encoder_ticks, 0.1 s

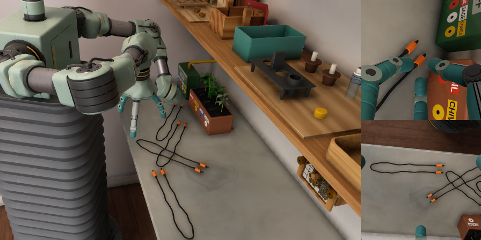R joints 107 35 -96 125 -109 103 146, 386 -121 1150, 0 0 -100, 0 100 0, 142, tips 0 -82 147, 71 41 147, -71 41 147. L joints 73 47 -122 96 78 -115 12, 437 492 877, 9 78 -62, 8 61 79, 23, tips 0 19 146, 17 -10 147, -17 -10 147. Torso joints 490. Base. Camera 582 -1015 1765, -6 83 -56, 99 12 7
3264,2442,957,3465,812,3220,3714,142,0,-82,147,71,41,147,-71,41,147,2873,2587,659,3143,2941,744,2185,23,0,19,146,17,-10,147,-17,-10,147,490,0,0,2048

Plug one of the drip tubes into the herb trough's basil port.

3264,2442,957,3465,812,3220,3715,142,0,-82,147,71,41,147,-71,41,147,2869,2586,661,3131,2932,756,2173,22,0,19,146,16,-10,147,-16,-10,147,490,0,0,2048
